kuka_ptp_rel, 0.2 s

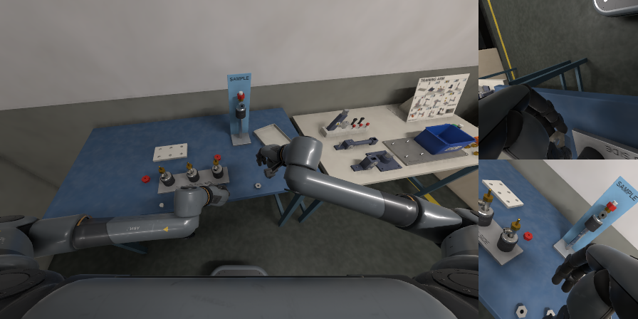R joints 26 60 -49 139 28 -72 54, 462 -99 212, 0 1 -100, 93 37 0, 43, tips 17 17 123, 26 77 124, 6 76 124, -13 40 67. L joints 27 62 -78 131 1 -50 -34, 436 96 105, 81 16 -56, 20 82 53, 18, tips 16 -29 123, 25 -61 125, 6 -65 124, -14 -43 56. Torso joints 798. Base. Head 0 52. Camera 126 0 696, 62 0 -79, 0 -100 0

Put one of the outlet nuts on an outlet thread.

R: PTP_REL {A1 0.03, A2 -0.02, A3 -0.01, A4 -0.05, A5 0.03, A6 0.01, A7 -0.02}
R: GRIP(42.8)
L: PTP_REL {A1 2.14, A2 2.19, A3 -6.59, A4 0.71, A5 -5.10, A6 -7.32, A7 -10.60}
L: GRIP(3.1)
L: SET_thumb({thumb_x -0.6, thumb_y 3.0, thumb_z 0.9})
L: SET_index({index_x 0.0, index_y -1.3, index_z 0.3})
L: SET_middle({middle_x 0.0, middle_y -1.6, middle_z 0.8})
